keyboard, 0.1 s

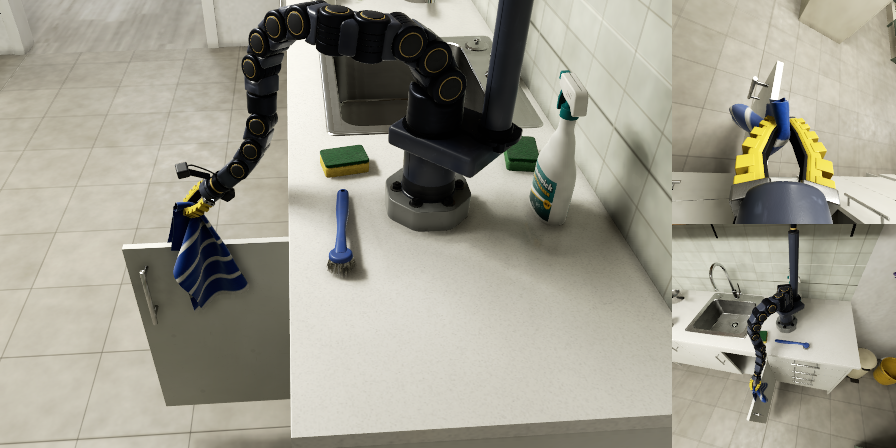R -319 833 1112, -72 68 13, -13 -31 94, 3. Camera 1680, -1 62 78, 100 1 0

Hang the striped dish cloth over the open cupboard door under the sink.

> f6 w13 e1 z2
